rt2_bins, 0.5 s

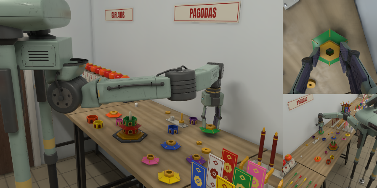R 795 248 57, 0 0 -100, 100 4 0, 44. Base. Camera 402 -844 507, 7 96 -27, 100 -7 1

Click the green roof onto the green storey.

0 55 131 163 127 129 154 181 128 128 128
